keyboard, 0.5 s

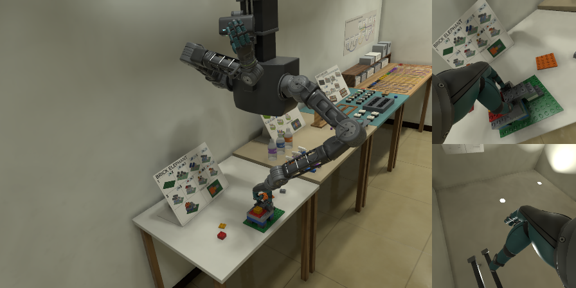R 36 160 1270, -38 -91 20, 10 -25 -96, 96, tips 15 -12 123, 21 106 124, 4 106 125, -13 107 122. L 128 1000 1328, 1 100 0, 76 0 -65, 30, tips 15 -16 124, 15 -78 126, 6 -44 74, -10 -40 66. Base. Camera 1862, -5 44 90, 99 11 0

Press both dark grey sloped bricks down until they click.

L> f18 x11
